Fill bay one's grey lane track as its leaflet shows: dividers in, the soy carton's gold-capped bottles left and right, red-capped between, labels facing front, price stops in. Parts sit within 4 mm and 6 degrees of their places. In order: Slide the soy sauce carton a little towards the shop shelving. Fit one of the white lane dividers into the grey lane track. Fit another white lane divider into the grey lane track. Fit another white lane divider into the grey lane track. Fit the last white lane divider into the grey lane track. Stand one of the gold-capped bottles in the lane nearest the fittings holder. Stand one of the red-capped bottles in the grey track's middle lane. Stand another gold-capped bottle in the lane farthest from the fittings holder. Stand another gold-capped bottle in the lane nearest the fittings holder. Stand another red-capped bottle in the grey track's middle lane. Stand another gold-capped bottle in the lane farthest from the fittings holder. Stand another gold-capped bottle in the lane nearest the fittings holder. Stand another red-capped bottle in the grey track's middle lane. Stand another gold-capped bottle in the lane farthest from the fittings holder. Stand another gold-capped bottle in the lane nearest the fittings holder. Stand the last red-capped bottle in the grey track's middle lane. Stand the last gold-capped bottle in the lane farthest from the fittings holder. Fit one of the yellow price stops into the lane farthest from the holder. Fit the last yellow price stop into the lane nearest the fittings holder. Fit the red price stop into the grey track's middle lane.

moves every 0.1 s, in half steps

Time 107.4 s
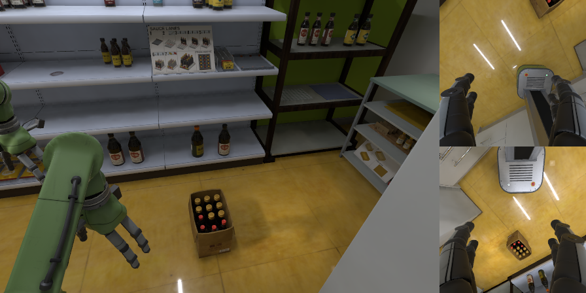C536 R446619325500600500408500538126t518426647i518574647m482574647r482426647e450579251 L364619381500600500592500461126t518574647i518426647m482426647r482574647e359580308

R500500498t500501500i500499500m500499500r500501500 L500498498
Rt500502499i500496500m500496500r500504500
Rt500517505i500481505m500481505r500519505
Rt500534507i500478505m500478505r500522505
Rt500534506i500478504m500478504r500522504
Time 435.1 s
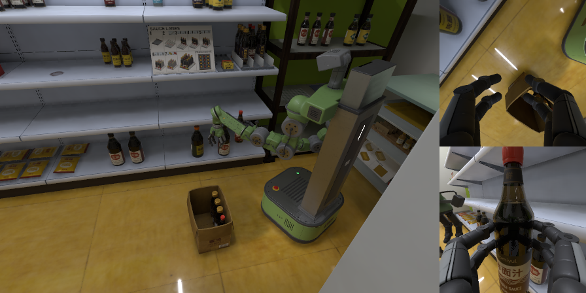C536 R541721615415501552552500585057t518465646i518539646m482538646r482465646e672731583 L500738581502600500583499445039t519528646i518473647m482473646r482528646e565693542

R544388513503508503500 L500542415496462493500
R544388516501508502500 L499540418497462490500
R541388518501508502500e500488500 L496540420498464488500e493514470
R538388521501510502500e490496500 L497538422499464486500e490514472
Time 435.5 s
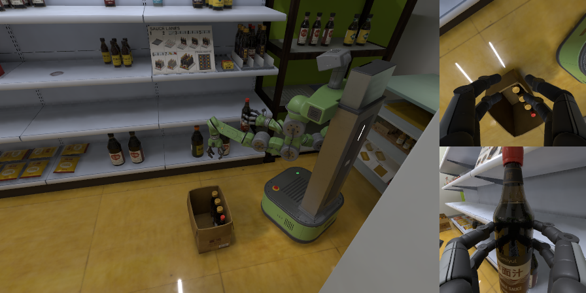C536 R551696618418500557557500582057t518465646i518539646m482538646r482465646e674727583 L500749561509600501596491474039t519528646i518473647m482473646r482528646e566697534

R534388526501510502500 L497536424497464484500
R533386530501510502500 L497534427497464484500
R530388533501510502500 L498534429497464484500
R528388534501510502500 L497534430499466483500
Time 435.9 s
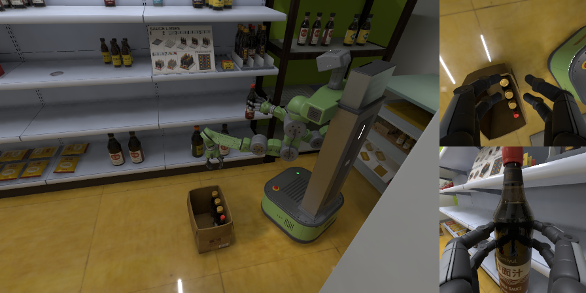C536 R558673624422500562562500578057t518465646i518539646m482538646r482465646e667722584 L499757545521598504598479500039t519528646i518473647m482473646r482528646e562697528

R525390536500510500500 L496532433499466483500e470504473
R525390539500510500500 L498532434499466483500
R523390541501510502500 L498526444499472486500
R522392542501508502500 L500518459498482488500
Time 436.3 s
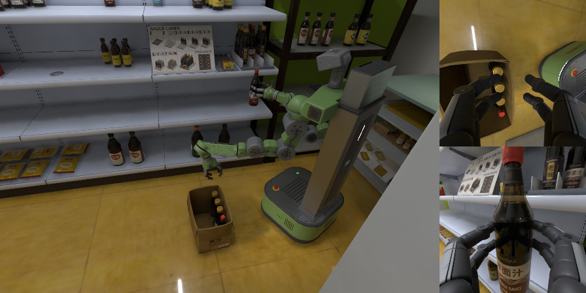C536 R563651633426500568568499574057t518465646i518539646m482538646r482465646e656711586 L499764531533594510591466523039t519528646i518473647m482473646r482528646e555697522

R522390542501508502500 L501508476498490494500
R522392542501510502500e431440523 Le499510496
R522390542500510503500e425440528
R522390542498510501500 L502498499501500502500
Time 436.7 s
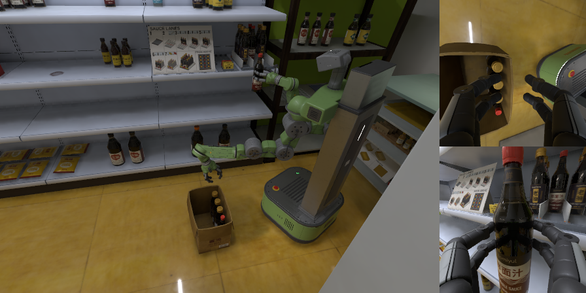C536 R566629643431500572572500569057t518465646i518539646m482538646r482465646e642698591 L499765528535593510589463528039t519528646i518473647m482473646r482528646e553698521

R522390542500508500500e437424534 L500496500
R522394542501508502500
R524402545501508502500e452428540
R527424548t501536487i499446476m499446475r499549478
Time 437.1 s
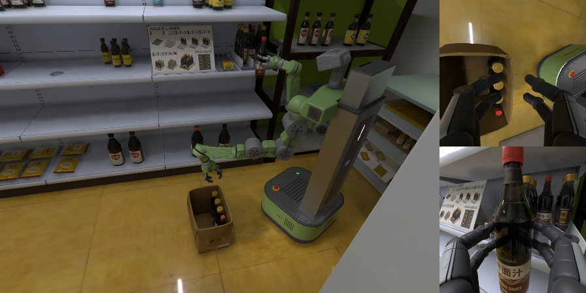C536 R571607652435500576576500565057t518465646i518539646m482538646r482465646e631681598 L498765528535593511589464527039t519528646i518473647m482473646r482528646e554698521

R526446544501504502500
R520470533
R512486518
R506494508
